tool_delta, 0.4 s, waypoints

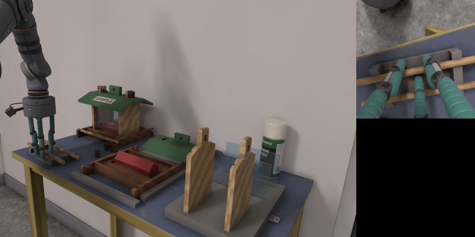R -467 384 901, 0 100 0, -99 0 15, 38. Base. Camera 385, 1 26 97, 100 -5 0

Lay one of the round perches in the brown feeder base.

R500500500500500500472 B500500500
